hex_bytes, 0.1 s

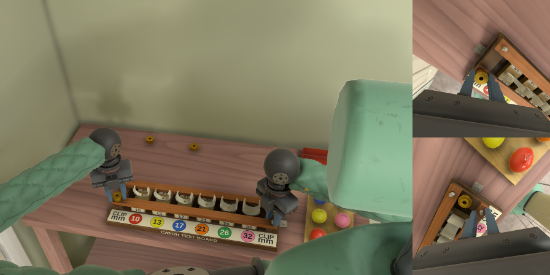R 173 955 717, -1 100 0, 60 0 -80, 19. L -275 956 804, 0 100 0, 97 0 25, 28. Base. Camera 1022, -1 67 74, 100 1 0

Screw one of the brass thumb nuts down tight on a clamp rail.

7FE8057F87FC7FE9AAD438008008008018019C2D42800800800
